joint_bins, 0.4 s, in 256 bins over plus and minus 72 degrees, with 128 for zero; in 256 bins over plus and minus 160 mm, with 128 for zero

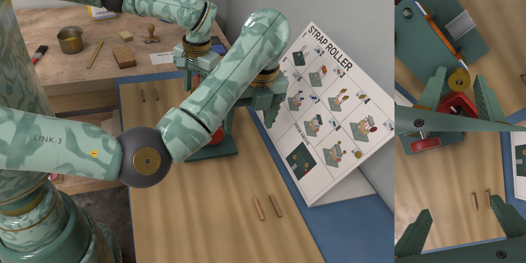R joints 69 10 -40 67 158 156 58, 568 -144 210, 0 0 -100, 100 -1 0, 80. L joints 72 17 -70 81 110 -124 -37, 504 75 147, 0 0 -100, -65 76 0, 38. Torso joints 421. Base. Camera 330 -609 686, 19 69 -70, 97 -23 3

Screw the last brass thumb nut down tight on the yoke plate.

128 128 128 128 128 128 128 186 135 130 117 128 130 139 216 88 128 128 128 128
